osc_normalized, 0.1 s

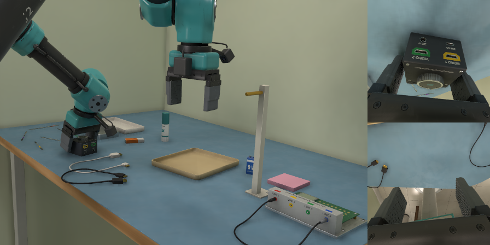R 637 -222 1022, 0 0 -100, -16 -99 0, 84. L 784 224 826, 6 33 -94, -98 18 0, 78. Camera -148 -613 1173, 87 45 -22, 47 -88 4

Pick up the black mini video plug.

[0.013, 0.071, -0.058, -0.001, 0.001, -0.106, -0.65, -0.001, -0.003, 0.002, -0.102, 0.019, -0.001, -0.66]
